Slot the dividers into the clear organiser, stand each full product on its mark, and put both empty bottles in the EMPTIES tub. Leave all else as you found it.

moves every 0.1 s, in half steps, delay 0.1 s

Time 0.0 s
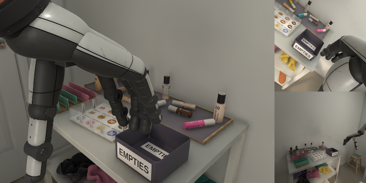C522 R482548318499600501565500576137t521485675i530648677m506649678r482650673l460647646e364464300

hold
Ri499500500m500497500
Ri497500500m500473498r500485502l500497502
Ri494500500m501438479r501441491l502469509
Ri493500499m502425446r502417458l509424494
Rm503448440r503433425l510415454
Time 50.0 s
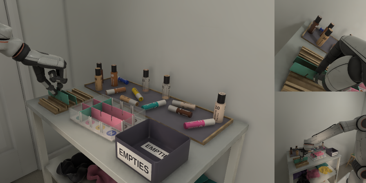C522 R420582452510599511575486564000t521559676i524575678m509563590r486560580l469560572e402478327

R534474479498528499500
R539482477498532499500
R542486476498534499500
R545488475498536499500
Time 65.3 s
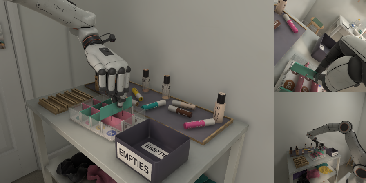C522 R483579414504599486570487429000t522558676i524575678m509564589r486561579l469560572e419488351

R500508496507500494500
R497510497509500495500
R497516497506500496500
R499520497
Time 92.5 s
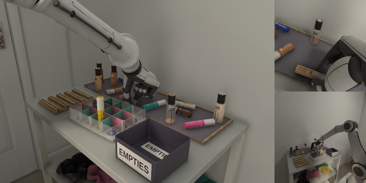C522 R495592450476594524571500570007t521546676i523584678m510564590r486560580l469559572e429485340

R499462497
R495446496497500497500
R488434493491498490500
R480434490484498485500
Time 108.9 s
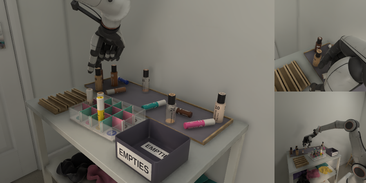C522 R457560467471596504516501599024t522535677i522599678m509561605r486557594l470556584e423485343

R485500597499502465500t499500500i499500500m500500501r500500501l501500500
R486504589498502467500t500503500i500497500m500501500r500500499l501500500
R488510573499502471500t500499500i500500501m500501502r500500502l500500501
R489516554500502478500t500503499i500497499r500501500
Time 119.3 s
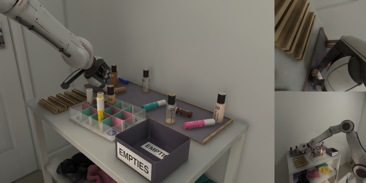C522 R468593476557577530454500589007t521546677i522586678m509562605r486557593l470556584e418486347

Rt501511497i502490497m500499495r500500496l500500496
Rt501511497i502489497r500500496l501501496
Rt501512497m500500495r500500496l501501496
Ri501489497m500500495r500500496l501501496
Rm500500496r500501496
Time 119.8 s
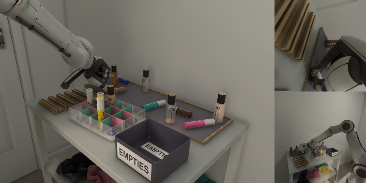C522 R468593476557577530454500589005t522547676i523586678m509562598r486557588l470557578e418486347

Rm500500496r500501496l500501497
Rm500500496r500501496l500501497
R501490496
R501480496m500500496r500501497l500501497
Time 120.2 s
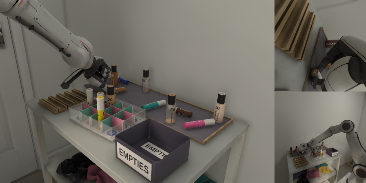C522 R468593476557577530454500589005t522547676i522585678m509562593r486558583l470558575e418486347

R501470492499500502500
R502466484499500504500m500501497r499502498l500501498
R505460476498502506500
R507452466494502509500
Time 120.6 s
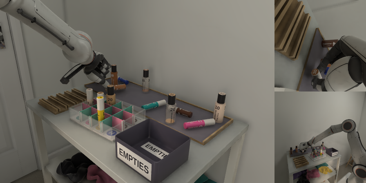C522 R469587474555578529454499589006t522547676i522585678m510563590r486559581l469559572e417484343

R511444457493504512500m500501499r500502499
R515436446492506514500
R516428438491506518500
R519422432488506523500
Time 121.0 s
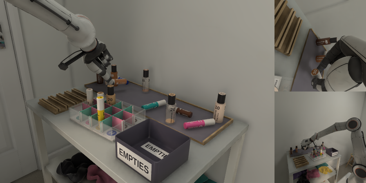C522 R470575464549584524456499590006t522547676i522585678m510564589r486561580l469559572e415480332

R519426430484508528500
R519440437484508530500
R518452445485510533500
R517466451484510535500
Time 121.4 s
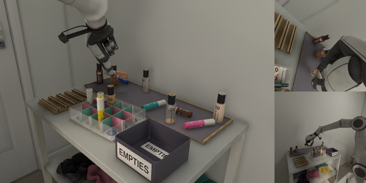C522 R473560448528595513462499593006t522547676i522585678m510564589r486561580l469559572e415479327

R517476457484508535500
R515482463484508535500
R513486467487508533500
R513492468488508534500
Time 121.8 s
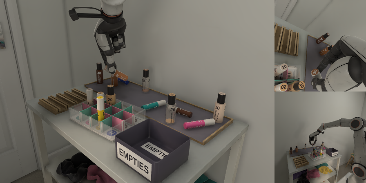C522 R475555439504600502468499595006t522547676i522585678m510564589r486561580l469559572e421481331

R515496469488508534500
R513496473488508534500
R513498473490508537500
R511502472490508537500
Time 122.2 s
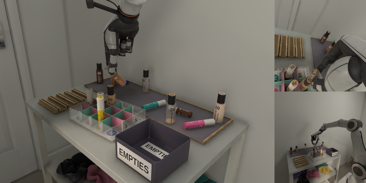C522 R477555433478597495475499597006t522547676i522585678m510564589r486561580l469559572e429484335

R511504472490508535500
R511504472492508536500
R512502470492508536500
R512504470492508536500
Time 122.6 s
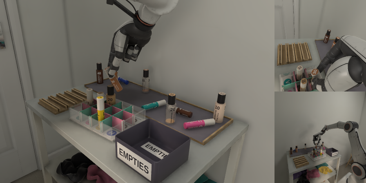C522 R478555427455589492481499598006t522547676i522585678m510564589r486561580l469559572e438488338

R511506472492508536500
R511512472495506535500
R509520471496506533500
R507532477495506528500
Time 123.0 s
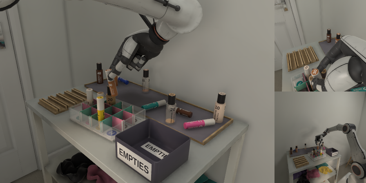C522 R480557420431572492487499599006t522547676i522586678m510564589r486561580l469559572e446493339

R505542483496504520500
R503540488497502512500
R499528493
R499514497
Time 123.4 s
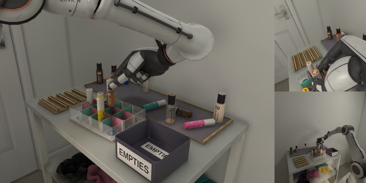C522 R480564418424564492490500599006t522547676i522586678m510564589r486561580l469559572e451496340

R498504499500500500500
hold
hold
R501500498
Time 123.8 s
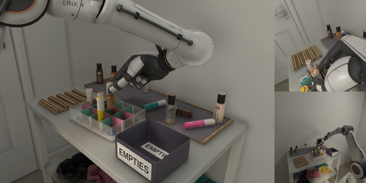C522 R480565418423564492490500599006t522547676i522586678m510564589r486561580l469559572e451496340

R501506498
R498516499
R498530499
R498542499
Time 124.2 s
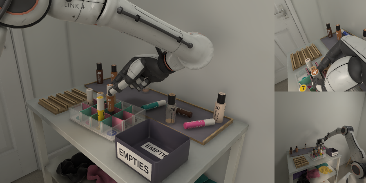C522 R480569418424564492489500599006t522547676i522586678m510564589r486561580l469559572e452497340

R500542500501502498500
R500536500
R499526497
R499516497
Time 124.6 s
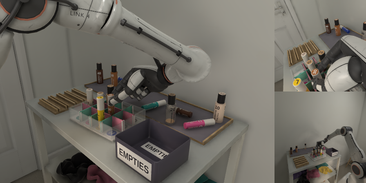C522 R480577418424564493490500600006t522547676i522586678m510564589r486561580l469559572e454499341

R501506498
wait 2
R498502499t499508498i501492498
R498500499t500503499i501497499
Rt500499500i500501500
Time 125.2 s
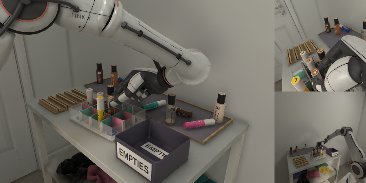C522 R480578418424564493490499600007t522547676i522586678m510564589r486561580l469559572e454499342

Rt500499500i500501500
Rt500498500i499502500
R499496497t500498500i499502500
R498490499t499494500i499506500m500499502r500499502l500499502
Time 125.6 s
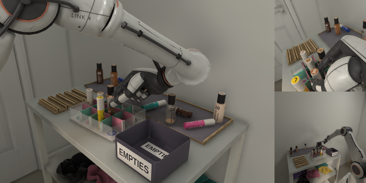C522 R480578418424565493490500600011t522544677i522589678m510564589r486561580l469559572e454499341

R498482499t499490500i499511500m500500503r500500505
R497464501t500490500i500510500m499498510r500499506l501497507
R499446504501500498500t500494500m499499506r500499504l501498505
R496432511500502496500m500499510r500495506l502497505
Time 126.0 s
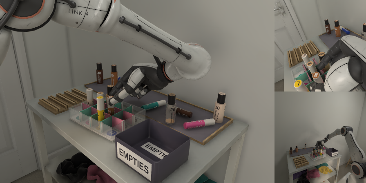C522 R480571419424565493491499600026t522534677i522600678m509562597r486560586l469556578e452497340

R494428521500504494500m500500507r500497507l501498504
R492432542501508487500m500500507r500499506
R490442563501512481500r500500503l500500502
R487464581502516475500r500500502l500501502
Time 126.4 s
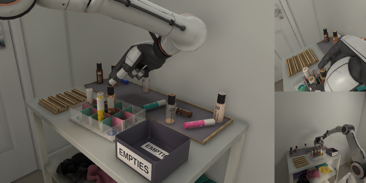C522 R479557428430572497496500600027t521533677i522600678m509561605r486557593l470554582e445493340

R484486593501518470500l500501502
R483498601502520468500t500504499i500496499m500500499r500501500
R482500603503522467500t500502500i500498500m500501500
R482500603501522466500t500502500i500498500
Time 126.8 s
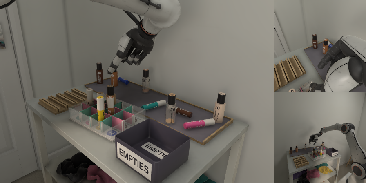C522 R477557450448585504509501600023t522535676i522598678m509562604r486557593l469555584e438490343

R482500603500522468500t500505499i500495499m500500497r500500497l501501498
R484502605498522467500t500499500i500499500m500500501r499500500l501500501
R484504604496522466500t500503500i500497500m500500499r500500499l501500500
R481502607496520466500t499499501i499501501m500500502r500500502l500500501
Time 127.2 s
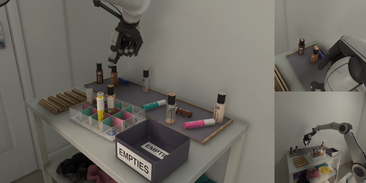C522 R475558473470595506524502597021t522537676i522596678m509562604r486557593l470555584e432492351

R482504605496520468500t500502500i500498500r500500501
R482506603496520468500t500499500i499500500l500500501
R485510595495518470500
R488516577496514477500
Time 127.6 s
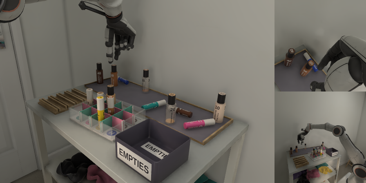C522 R473561497493600502539501592021t521537676i521596678m509562605r486557594l470556585e428500366

R491522559497512481500
R497522533
R499518514500502494500
R502510501
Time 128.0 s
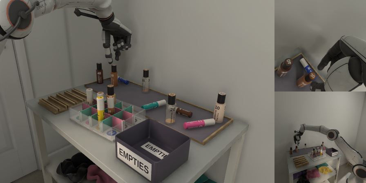C522 R472565504500600500543500590021t521537676i521596678m509562605r486557594l470556585e427507374

R499504497
hold
hold
hold
hold
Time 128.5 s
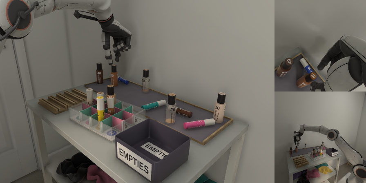C522 R472566504501600500543500591021t521537676i521596678m509562605r486557594l470556585e427507374

R501498496
hold
R501498496
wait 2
R497502501
R494510504499502502500
R494524504
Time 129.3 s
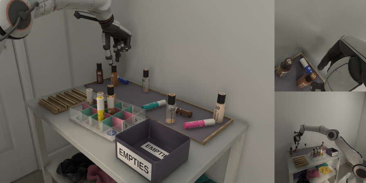C522 R472567504500600500543500590021t521537676i521596678m509562605r486557594l470556585e427508375

R497532501t500502500i500497500
R500528500t500508500i501492500
R501516498t500511500i501489500
Rt500502500i500497499
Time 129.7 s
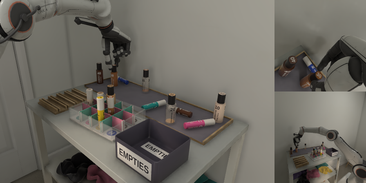C522 R471573505500600499543501590010t521544676i522589678m509562605r486557594l470556585e427508375

Rt500505499i500494498m500500498r500500498l500500498
Rt501509497i501490497m500499495r500500496l501500496
Rt501511497i502489497r500500496l501501496
Rt501511497m500500495r500500496l501501496
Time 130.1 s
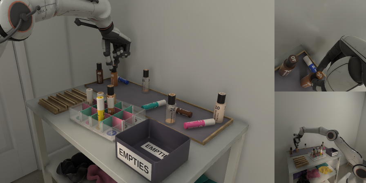C522 R471573505500600500543500590007t521545676i522586677m509561601r486557590l470556581e427508375

Rm500500495r500500496l501501496
Rr500501496
Rm500500496r500501496l500501497
Rm500500496r500501496l500501497
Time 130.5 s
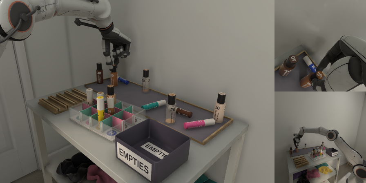C522 R471573505500600500543500590007t521545676i523586677m510561596r486558585l470557577e427508375

hold
R501494498m500501496r499501497l500501497
R499486497
R503476488500498500500m500501497r499502498l500501498
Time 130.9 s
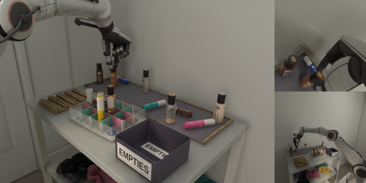C522 R471572505500600500543500590008t521545676i523586677m510563590r486559581l469559573e427508375

R504464474500494500500m500502498r500502498
R510460454500492500500
R513460434500488500500
R515458420500484500500
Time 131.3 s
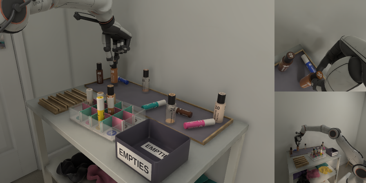C522 R473565496500600500538500593009t521545676i523586677m510564589r486560580l469559572e426500367

R517458410499482502500
R518458406499482502500
R519460404497482501500
R518458402497480501500
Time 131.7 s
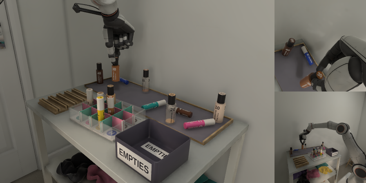C522 R477556477501600501525499597009t521545676i523586677m510564589r486560580l469559572e425489351

R518458402497480501500
R520458402497480501500
R518460406495480502500
R518460406495482502500
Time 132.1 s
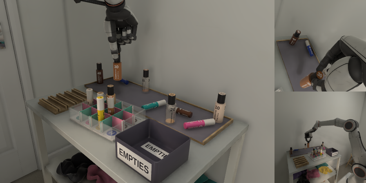C522 R481546454501600500508499600009t521545676i523586677m510564589r486560580l469559572e422483337

R519460404497482501500
R518474406497480501500
R516500412495482502500
R515528426495486502500
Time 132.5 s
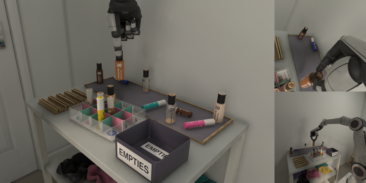C522 R484543436501600501496499600009t521545676i523586677m510564589r486560580l469559572e419480327

R510550448497490501500
R506560470497492501500
R501558486t503510497r499501499
R501546492
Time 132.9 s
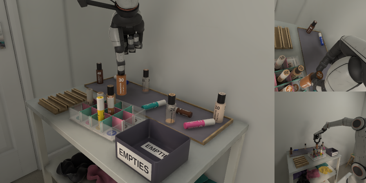C522 R486556428500600500490500600009t522545676i523586677m510564589r486561579l469559572e419479325

R500532496
R499514497
R499504497
hold
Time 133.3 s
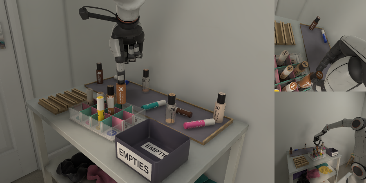C522 R486559428500600500490501600009t523545676i523586677m510564589r485561579l469559572e419480326

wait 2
Rt501510498
R498498499
hold
R498498499
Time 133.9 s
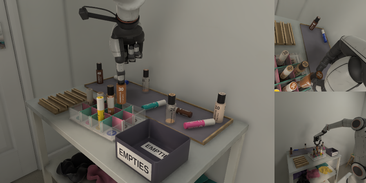C522 R485559428500600499491501600009t523545676i523586677m510564589r485561579l469559572e419480326

hold
hold
R499504497
R499516497
R500532500502498501500
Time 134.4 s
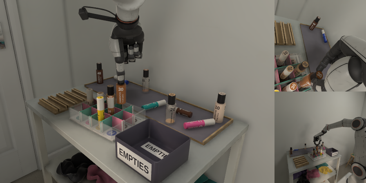C522 R485560428500600499491501600009t523545676i523586677m510564589r485561579l469559572e419480326

R500544500
R499546497502500501500
R499540497504500500500
R501526498
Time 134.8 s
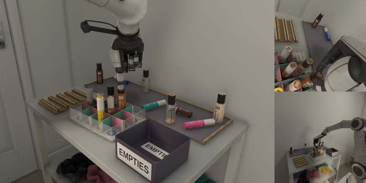C522 R485570428499600501490499599009t523545676i523586677m510564589r485561579l469559572e421480327

R499516497
hold
R498500499
hold
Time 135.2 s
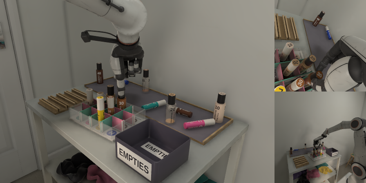C522 R485573429500600502490498599009t522545676i523586677m510564589r485561579l469559572e421480327

hold
Rt500507498i501492498
R499498497t500503499i500497499
Rt500499500i500501500
Rt500499500i500501500
R501498498t500498500i500502500
Rt500498500i500502500
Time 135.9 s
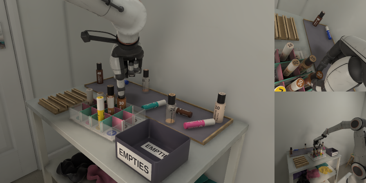C522 R485573428500600502490498599012t522543676i522589677m510564589r485561579l469559572e421480327

R501492498t500494500i500506500m500499502r500499502l500499502
R501484498t500490500i499510500m500500503
R506470500500504496500m499497511r500497508l501497507
R514464501500510489500i499505500m499497511r500498506l501499504
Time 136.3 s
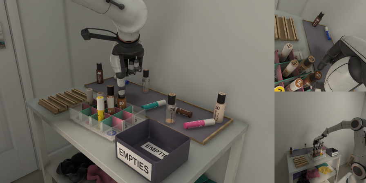C522 R487568429502600502492499600025t522534676i522599678m509562597r486558585l469557577e420480327

R525472503500514483500m499499510l501498508
R532488506500518478500m500500503r500500503
R538502509501522477500m500500503r500500503l501499505
R539510509500524474500m500501503r500500503
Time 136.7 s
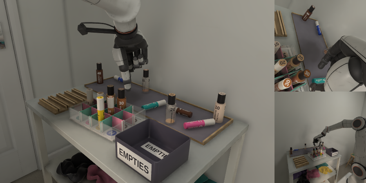C522 R494567430515599500504499600027t522533676i521600678m509561602r486558589l469555583e417479325

R541514510498522473500r500500503
R540516512496522473500t500502500r500499504
R539518509496522473500i500499500r500500503
R539516511496520473500t500499500i500501500
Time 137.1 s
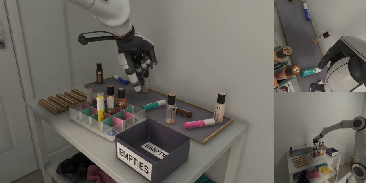C522 R504570432533594492521500598026t522534676i522600678m509562605r486557593l470555584e417479327

R536514512495518474500t500499500
R532512511494518478500t500503500i500496500m500500499r500500499
R532514511494518478500t500502500i500498500m500500501r500499500
R536514512494518478500t500502500i500497500m500500501
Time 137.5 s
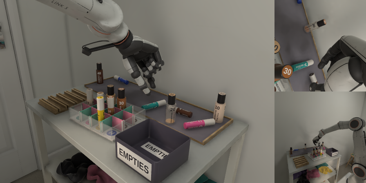C522 R514574434547586481537500593024t522536676i522599678m509562605r486557594l470555584e419481333

R539516511492520477500t500502500i500498500m500501500r500500499
R542518513489522474500t499500500i499500500m500500501r500501500
R544520513489522474500i500499500m500500501
R543522515488522476500t500504499i500495499m500500498r500500499l501500499
